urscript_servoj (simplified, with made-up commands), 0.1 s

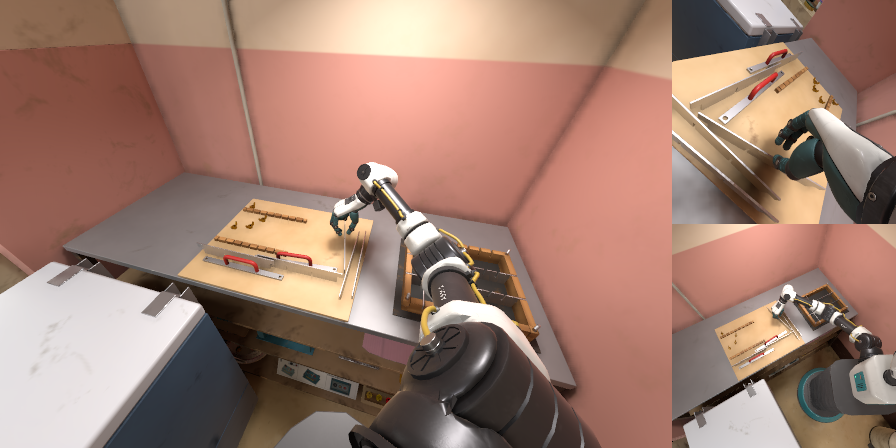R joints 30 55 71 80 -86 -56, 471 -534 90, 0 0 -100, 73 68 0, 14, tips 15 33 124, 24 61 125, 6 61 126, -10 41 66, -21 39 59. Torso joints 358. Base. Head -45 38. Camera 66 -67 630, 53 -56 -64, -71 -70 2
servoj([0.5153, 0.9651, 1.2311, 1.4038, -1.4932, -0.9827])
rq_move(219)
set_thumb([0.015, 0.033, 0.124])
set_index([0.024, 0.061, 0.125])
set_middle([0.006, 0.061, 0.126])
set_ring([-0.010, 0.041, 0.066])
set_little([-0.021, 0.039, 0.059])
set_torso([0.358])
set_base([0.000, 0.000, 0.0000])
set_head([-0.7940, 0.6652])

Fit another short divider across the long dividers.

servoj([0.5135, 0.9557, 1.2178, 1.3975, -1.4855, -0.9972])
set_middle([0.006, 0.062, 0.126])
set_base([0.000, 0.000, 0.0001])
